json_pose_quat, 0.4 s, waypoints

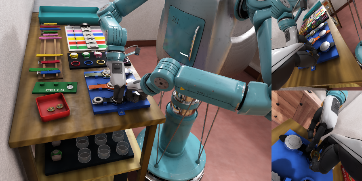R 435 56 822, 1 0 -100, 41 91 0, 10, tips 17 29 106, 18 65 107, 6 44 74. L 403 128 829, 0 -2 -100, -19 98 -2, 0, tips 33 -78 94, 28 -109 121, 5 -40 64. Base. Camera 735 593 1297, -47 -67 -57, -86 51 11
{"right": {"position": [0.435, 0.056, 0.822], "rotation": [0.003, 0.209, 0.978, 0.001], "gripper": 0.010, "thumb": [0.017, 0.029, 0.106], "index": [0.018, 0.065, 0.107], "middle": [0.006, 0.044, 0.074]}, "left": {"position": [0.403, 0.128, 0.829], "rotation": [0.000, 0.095, -0.995, 0.011], "gripper": 0.000, "thumb": [0.033, -0.078, 0.094], "index": [0.028, -0.109, 0.121], "middle": [0.005, -0.040, 0.064]}, "base": [0.000, 0.000, 0.000]}

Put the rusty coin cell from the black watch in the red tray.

{"right": {"rotation": [0.000, 0.210, 0.978, -0.005], "gripper": 0.000, "thumb": [0.019, 0.043, 0.100], "index": [0.020, 0.051, 0.101], "middle": [0.006, 0.044, 0.068]}, "left": {"position": [0.402, 0.132, 0.821], "rotation": [0.002, 0.095, -0.995, -0.009], "index": [0.027, -0.097, 0.125]}}
